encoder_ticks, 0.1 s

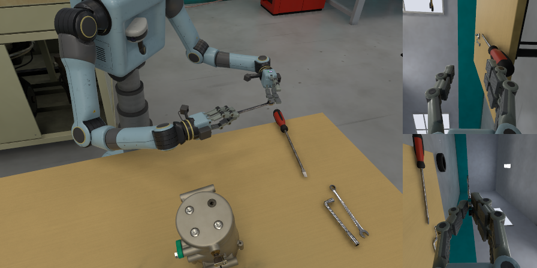R joints 12 20 105 96 -51 27, 555 -155 188, 59 81 4, -2 -4 100, 5. L joints 20 16 80 99 -58 8, 606 167 85, 57 -82 -4, -3 3 -100, 50. Torso joints 351. Camera 851 -938 824, -35 67 -65, 88 47 1
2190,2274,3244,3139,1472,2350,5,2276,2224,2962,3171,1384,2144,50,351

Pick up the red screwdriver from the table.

2189,2274,3244,3140,1473,2349,0,2263,2235,2897,3228,1376,2057,50,351
